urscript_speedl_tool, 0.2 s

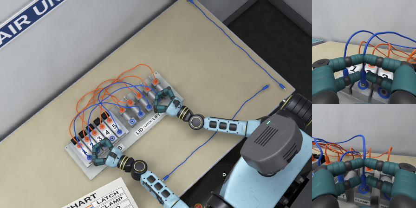R -77 1611 601, -82 -2 57, 57 -2 82, 0, tips 19 -6 109, 19 7 109, -19 10 108, -19 -12 108. L -338 1608 369, -89 2 45, 45 0 89, 0, tips 19 6 109, 19 -7 109, -19 -12 108, -19 10 108. Base. Camera 1703, -4 94 33, 100 4 0

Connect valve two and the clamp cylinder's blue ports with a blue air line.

speedl(in_tool([0.001, 0.000, -0.002, 0.00, 0.00, 0.00]), a=5) # right
rq_move(254) # right
set_thumb([0.000, 0.000, 0.000]) # right
set_index([0.000, 0.000, 0.000]) # right
set_middle([0.000, 0.000, 0.000]) # right
set_ring([0.000, 0.000, 0.000]) # right
speedl(in_tool([-0.009, 0.000, -0.001, 0.00, 0.00, 0.00]), a=5) # left
rq_move(255) # left
set_thumb([0.000, 0.000, 0.000]) # left
set_index([0.000, 0.000, 0.000]) # left
set_middle([0.000, 0.000, 0.000]) # left
set_ring([0.000, 0.000, 0.000]) # left
set_base([0.000, 0.000, 0.00])
